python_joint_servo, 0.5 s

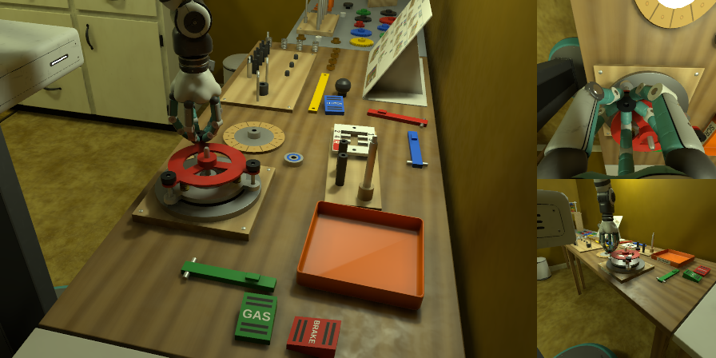R joints -33 30 126 0 25 84, 406 229 104, 0 0 -100, 64 -77 0, 23, tips 0 -20 146, 19 -5 146, 11 16 146, -11 15 146, -19 -7 146. Torso joints 754. Camera 787 -616 613, -21 80 -56, 96 27 2
arm.servo_j([-0.583, 0.520, 2.191, -0.001, 0.431, 1.463])
arm.gripper.move(0.023)
arm.move_thumb(0.000, -0.020, 0.146)
arm.move_index(0.019, -0.005, 0.146)
arm.move_middle(0.011, 0.016, 0.146)
arm.move_ring(-0.011, 0.015, 0.146)
arm.move_little(-0.019, -0.007, 0.146)
torso.move(0.754)

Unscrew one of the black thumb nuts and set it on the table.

arm.servo_j([-0.584, 0.514, 2.198, -0.006, 0.428, 0.419])
arm.gripper.move(0.008)
arm.move_thumb(0.000, -0.011, 0.141)
arm.move_index(0.006, -0.003, 0.139)
arm.move_middle(0.003, 0.004, 0.138)
arm.move_ring(-0.003, 0.004, 0.139)
arm.move_little(-0.006, -0.001, 0.138)
